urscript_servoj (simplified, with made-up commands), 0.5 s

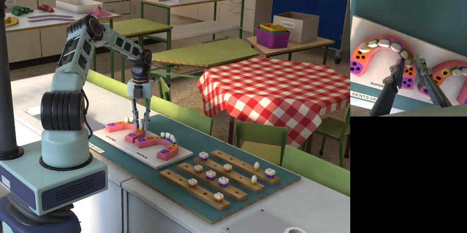R joints -49 62 -33 67 33 60 -21, 567 329 76, 1 -1 -100, 57 -82 1, 26. Torso joints 331. Base. Camera -650 -1184 882, 63 68 -37, 74 -67 2
servoj([-0.8544, 1.0772, -0.5731, 1.1749, 0.5753, 1.0429, -0.3626])
rq_move(208)
set_torso([0.331])
set_base([0.000, 0.000, 0.0000])

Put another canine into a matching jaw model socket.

servoj([-0.8414, 1.0243, -0.5794, 1.1979, 0.5528, 1.0699, -0.3876])
rq_move(198)
